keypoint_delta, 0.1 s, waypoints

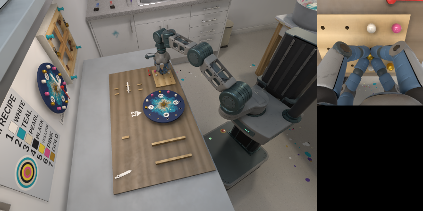R -20 780 946, 0 100 0, 55 0 84, 11, tips 0 -14 158, 14 0 157, 0 16 157, -16 0 157. Base. Camera 839, -5 77 63, 100 6 0

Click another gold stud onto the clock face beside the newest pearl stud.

R540469390509501510497500492t500504498i494500497m500493497r507500497 B500500500
